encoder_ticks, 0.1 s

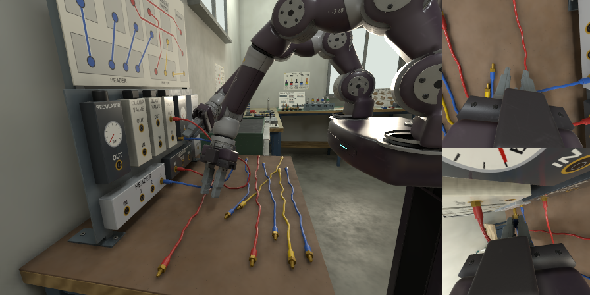R joints 3 26 51 57 82 48 -51, 610 -49 183, 44 71 -55, 0 -61 -79, 11. L joints -21 27 49 71 -43 37 125, 491 120 63, 21 36 -91, 92 -38 6, 25. Torso joints 764. Base. Camera 334 647 330, 22 -94 -25, -98 -21 -4
2076,2349,2623,2700,2978,2591,1465,11,1807,2351,2605,2858,1564,2472,3468,25,764,0,0,2048

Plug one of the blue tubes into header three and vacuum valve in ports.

2068,2373,2603,2680,2972,2587,1485,0,1807,2352,2604,2858,1564,2472,3467,25,764,0,0,2048
